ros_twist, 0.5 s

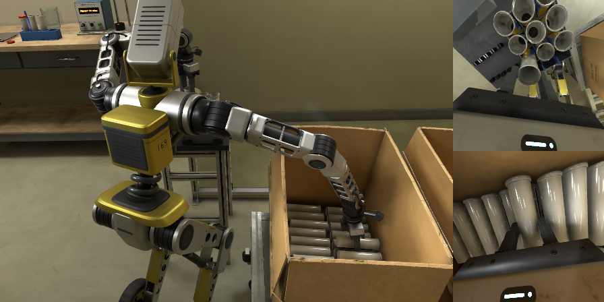R 281 -627 480, 10 -17 -98, -92 -39 -3, 41. L 379 108 932, 2 1 -100, -34 -94 -2, 41. Base. Camera -795 -694 1483, 75 41 -51, 46 -89 -4

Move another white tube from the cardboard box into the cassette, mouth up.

right_twist: {linear: {x: -0.029, y: 0.016, z: 0.250}, angular: {x: 0.00, y: -0.09, z: 0.28}}
right_gripper: {position: 0.028}
left_twist: {linear: {x: 0.001, y: 0.002, z: -0.116}, angular: {x: 0.00, y: 0.00, z: 0.00}}
left_gripper: {position: 0.028}
cmd_vel: {linear: {x: 0.000, y: 0.000}, angular: {z: 0.000}}
